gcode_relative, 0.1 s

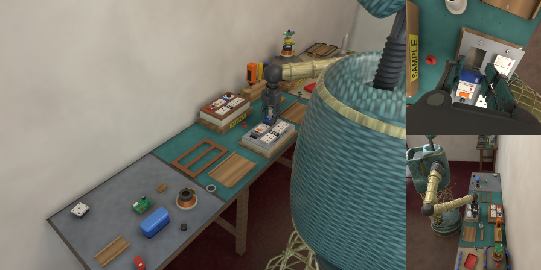R 415 -580 91, 0 -3 -100, -96 28 0, 45. Camera 124 647 933, 38 -70 -61, -89 -44 -6

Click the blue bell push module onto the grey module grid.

G91 G1 X0.0 Y-0.4 Z-3.8 A0.0 B0.0 C0.0 S34.7
